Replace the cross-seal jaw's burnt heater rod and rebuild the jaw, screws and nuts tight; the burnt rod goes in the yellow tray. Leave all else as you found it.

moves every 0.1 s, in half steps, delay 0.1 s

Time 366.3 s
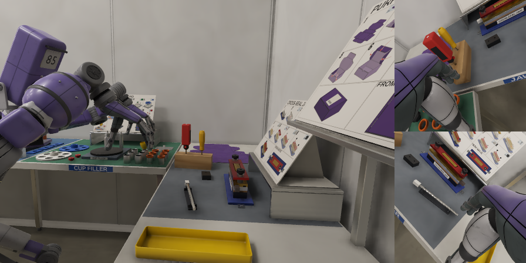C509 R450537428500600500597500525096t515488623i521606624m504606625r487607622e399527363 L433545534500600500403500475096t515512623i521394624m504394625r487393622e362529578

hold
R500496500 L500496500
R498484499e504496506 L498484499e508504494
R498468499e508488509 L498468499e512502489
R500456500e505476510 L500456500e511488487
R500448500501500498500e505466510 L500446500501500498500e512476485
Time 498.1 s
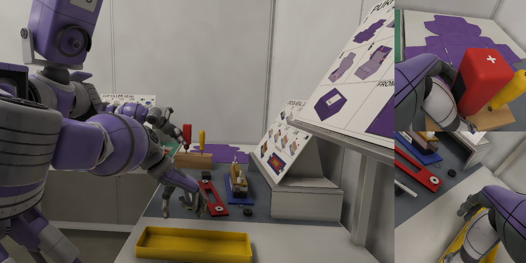C509 R493576400499600504598500520070t515504624i524589625m506589626r490540566e445511322 L488561556568569475483481403071t515496625i524411625m506411625r490460566e376521547

L454454516
L453448513501502503500t500499500i500504500m500503500e462504483
L456438504504510506500t500493500i500509500m500508500
L462432493508520509500t500490500i500513500m500512500
L468428483508528513500t500490500i500511500m500512500
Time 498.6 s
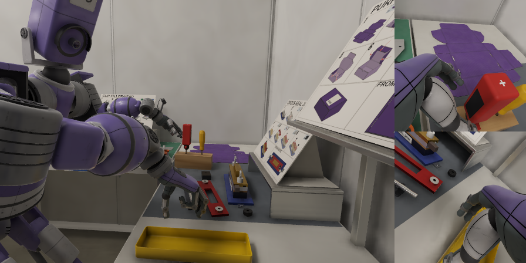C509 R493575400499600504598500520070t515504624i524589625m506589626r490540566e445511322 L478549559566571474481482403066t515495625i523414625m506414625r490460566e366521543

L472424478509532516500t500491500i500505500m500505500e493478502
L477426475511532517500t500501500e504484506
L480426472511534517500t501496499i500504500m500503499e509482510
L488432468512534515500t500499500i500502500m500502500e519480513
L497440467512534515500t500497500i500501500e530480517
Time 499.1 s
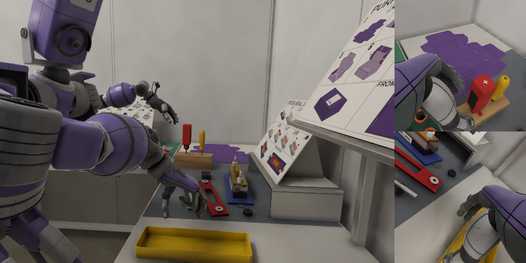C509 R493575400499600504598500520070t515504624i524589625m506589626r490540566e446511322 L469530553548581466458487410046t515485625i524425625m506424625r490460566e365515544

L512450464513534513500t500490498i500504499m500505499r500500499e542478521
L524462462514534513500t500498500i500501500m500501500r500500501e554476523
L538472458515532512500i500499500m500499500
L547478455515532512500r500500501
L559488451518532510500
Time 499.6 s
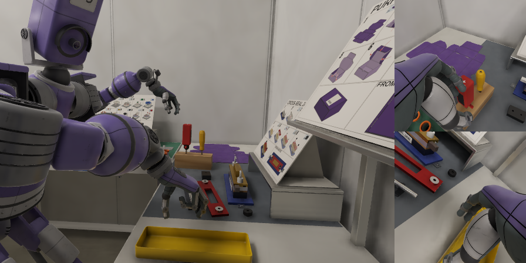C509 R493575400499600504598500520070t515504624i524589625m506589626r490540566e446511322 L472519543527590466435491425037t515479624i524428625m506427625r490460566e376510549

L567496447518534508500
L571500446516534508500
L569502447516532508500
L565508446517532506500
L563514441520532505500
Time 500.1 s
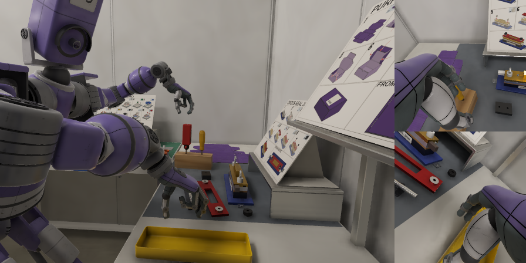C509 R493576400499600504598500520070t515504624i524589625m506589626r490540566e446511322 L488518530510596475416495446040t515481625i524426625m506425625r490460566e397503552

L556520441520532505500
L551526439520532505500
L547532438518534502500
L542536438518532502500
L533536446516528501500e546496488
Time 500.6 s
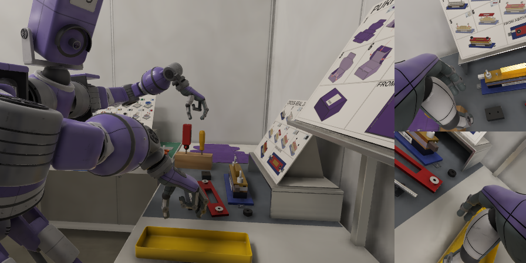C509 R493576400499600504598500520070t515504624i524589625m506589626r490540566e446511322 L501523515501600490404498473040t515481625i524426625m506425625r490460566e416501549

L526532456513522500500e533496490
L514518473507514498500e518498496
L503508491e506502500
L500500500e499500502
Le499498502
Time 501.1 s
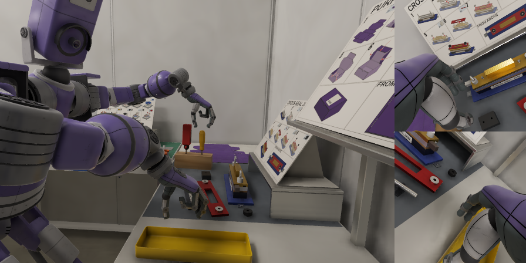C509 R493576400499600504598500520070t515504624i524589625m506589626r490540566e446511322 L507530506500600500401500489040t515481625i524426625m506425625r490460566e424500547

hold
hold
hold
B503505500
B508512500
B513521500
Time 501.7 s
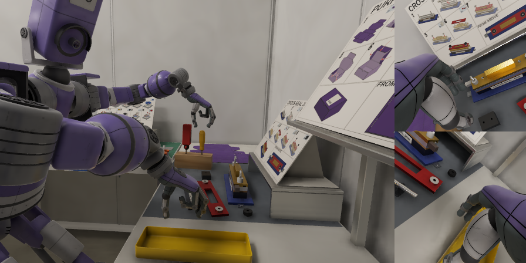C509 R493575400499600505598500520070t515504624i524589625m506589626r490540566e446511322 L507529506500600500401500489040t515481625i524426625m506425625r490460566e424500548

B517527501
B519531501
B520531501
B518529500
B515523500
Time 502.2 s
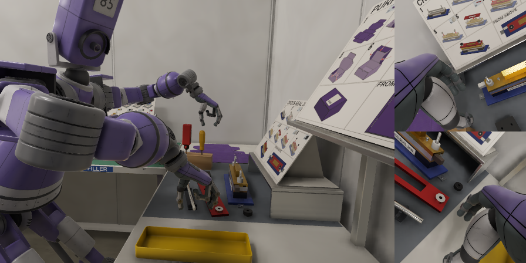C509 R502575413499600504598500520070t515504624i524589625m506589626r490540566e456511335 L516530520500600500401500489040t515481625i524426625m506425625r490460566e433500561

B510515500
B504507501
hold
hold
hold
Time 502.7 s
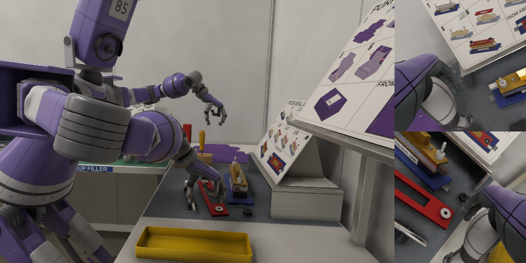C509 R508576421499600504598500521070t515504624i524589625m506589626r490540566e461511343 L522530527500600500401500489040t515481625i524426625m506425625r490460566e438500568

hold
hold
hold
hold
R514488513502504501500t500505500i500495500m500495499
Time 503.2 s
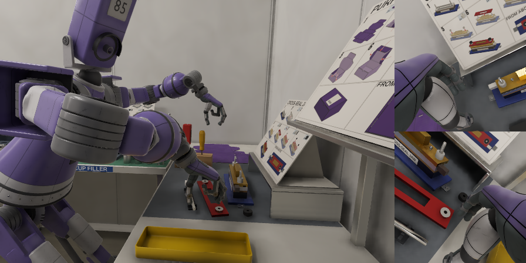C509 R507575420499600504598500521070t515504624i524589625m506589626r490540566e461511342 L521530527500600500401500489040t515481625i524426625m506425625r490460566e438500568

R532474530504510501500t500511500i500489500m500490499
R551466547506514500500t500512500i500488500m500488500
R568466561508518501500t500511500i500488500m500488500
R577476571510520501500t500510500i500495500m500490500e552496575
R580490576511522499500t500504500i500495500m500495500e550502583
